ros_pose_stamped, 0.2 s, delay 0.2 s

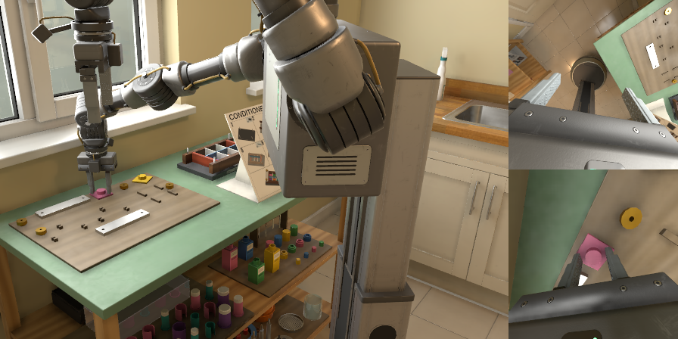R 606 -525 28, 0 0 -100, -100 4 0, 42. L 456 34 452, 0 0 -100, 0 -100 0, 110. Base. Camera 261 920 693, -9 -92 -38, -100 9 2
right_pose: {position: {x: 0.6058, y: -0.5249, z: 0.0283}, orientation: {x: 0.691, y: -0.723, z: 0.000, w: 0.001}}
right_gripper: {position: 0.0418}
left_pose: {position: {x: 0.4556, y: 0.0339, z: 0.4518}, orientation: {x: -1.000, y: 0.000, z: 0.000, w: 0.000}}
left_gripper: {position: 0.1100}
base: {forward: 0.0000, left: 0.0000, turn_left: 0.000}

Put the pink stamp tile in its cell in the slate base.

right_pose: {position: {x: 0.6059, y: -0.5251, z: 0.0280}, orientation: {x: 0.691, y: -0.722, z: 0.001, w: 0.001}}
right_gripper: {position: 0.0018}
left_pose: {position: {x: 0.4559, y: 0.0341, z: 0.4517}, orientation: {x: -1.000, y: 0.000, z: 0.000, w: 0.000}}
base: {forward: -0.0001, left: 0.0000, turn_left: 0.000}
